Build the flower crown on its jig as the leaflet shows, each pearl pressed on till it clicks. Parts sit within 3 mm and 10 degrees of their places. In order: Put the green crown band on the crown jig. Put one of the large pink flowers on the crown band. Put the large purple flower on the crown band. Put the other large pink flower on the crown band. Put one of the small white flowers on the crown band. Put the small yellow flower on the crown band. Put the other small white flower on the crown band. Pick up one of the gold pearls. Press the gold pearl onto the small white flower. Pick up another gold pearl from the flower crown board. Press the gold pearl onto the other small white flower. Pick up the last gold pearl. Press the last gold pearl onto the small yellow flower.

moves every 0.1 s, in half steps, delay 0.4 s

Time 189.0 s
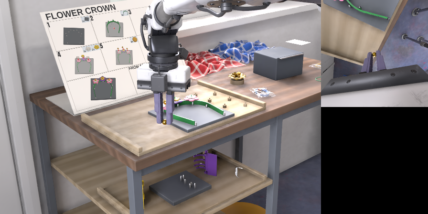C521 R502598494499600500595500470012e524510411

R536500602
R536500604
R536500604
R536502602
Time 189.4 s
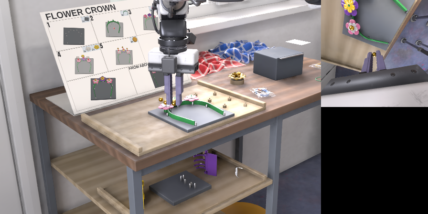C521 R509596513500600499595500470012e518509425

R534506596502500500500
R524518570
R514526540
R504522514
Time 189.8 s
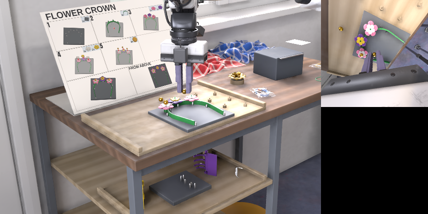C521 R516596533500600499595500470012e513511445

hold
hold
hold
hold
